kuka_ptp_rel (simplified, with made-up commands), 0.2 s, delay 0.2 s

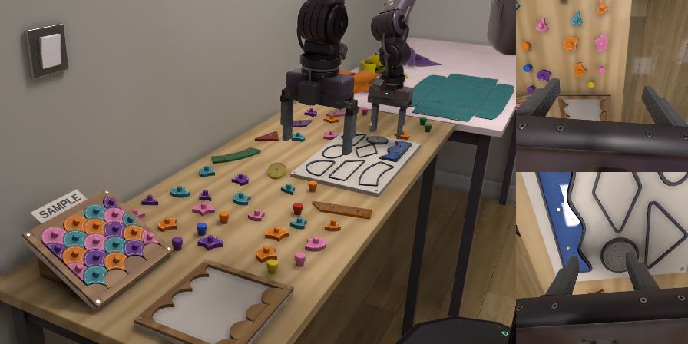R joints 83 51 -122 117 -57 -20 -101, 337 -206 57, 0 0 -100, 95 -30 0, 62. L joints 129 63 -142 97 -71 14 -172, 463 409 236, 0 -1 -100, -93 36 0, 110. Torso joints 842. Base. Camera 354 1403 609, 19 -89 -40, -98 -22 1

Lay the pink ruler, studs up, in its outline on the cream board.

R: PTP_REL {A1 1.04, A2 3.69, A3 -0.10, A4 -4.54, A5 0.76, A6 3.11, A7 -6.60}
L: PTP_REL {A1 0.02, A2 0.00, A3 0.01, A4 0.05, A5 -0.02, A6 -0.02, A7 0.04}
